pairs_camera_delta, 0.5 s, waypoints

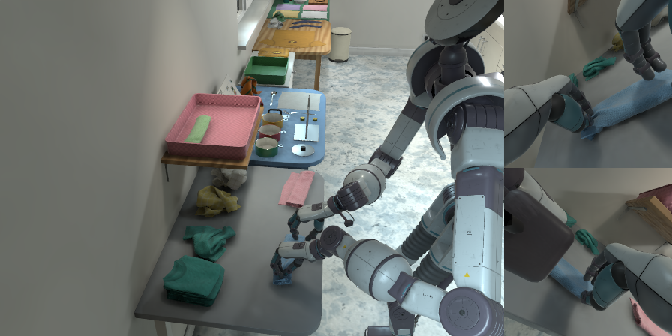R 187 250 1585, -19 77 60, -97 -26 3, 24, tips 21 36 153, 30 80 155, 5 80 154. L 110 354 1477, -23 80 56, 94 34 -9, 0, tips 22 -52 153, 30 -72 154, 5 -65 154. Base. Camera 1892, -1 -83 -56

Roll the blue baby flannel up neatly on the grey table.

R: position x=+0 y=+13 z=+9 rotation rx=+0.1 ry=+0.3 rz=+0.1 grip=+1 thumb thumb_x=+0 thumb_y=+0 thumb_z=+0 index index_x=+0 index_y=+0 index_z=+0 middle middle_x=+0 middle_y=+0 middle_z=+0 | L: position x=+0 y=+0 z=+0 thumb thumb_x=+1 thumb_y=-7 thumb_z=-2 index index_x=+0 index_y=+5 index_z=-2 middle middle_x=+0 middle_y=+2 middle_z=-1 | base forward=+0 left=+0 turn_left=+0.0
